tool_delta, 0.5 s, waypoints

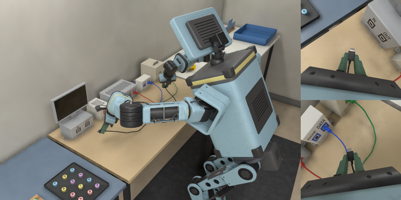R 103 994 1740, -11 89 45, 97 0 26, 19. L -258 995 1251, -46 89 -5, -9 1 100, 19. Base. Camera 1076, 0 54 84, 100 0 0

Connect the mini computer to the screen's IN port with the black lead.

R441348480530501443481 L557501543472500555481 B500500500
